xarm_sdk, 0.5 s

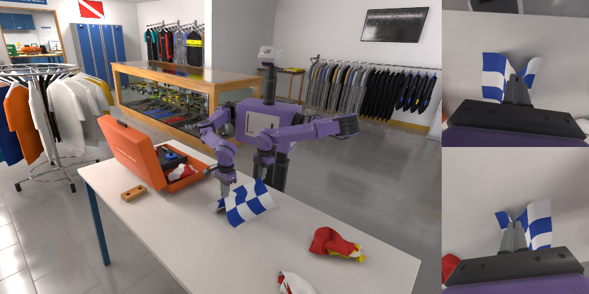R 581 36 136, 0 1 -100, -36 -93 -1, 3. L 351 114 137, 0 0 -100, 36 93 0, 3. Base. Camera 1374 487 776, -78 -47 -41, -52 85 2
right.set_servo_cartesian([580.6, 35.6, 136.5, -179.7, 0.1, -21.4])
right.set_gripper_position(23)
left.set_servo_cartesian([351.3, 113.7, 137.4, 180.0, 0.2, 158.6])
left.set_gripper_position(25)
base.move(0.0, 0.0, 0.0)

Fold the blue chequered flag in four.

right.set_servo_cartesian([567.9, -1.7, 200.2, -178.3, 0.0, -35.0])
right.set_gripper_position(17)
left.set_servo_cartesian([366.8, 124.0, 201.6, 178.3, 0.6, 145.0])
left.set_gripper_position(26)
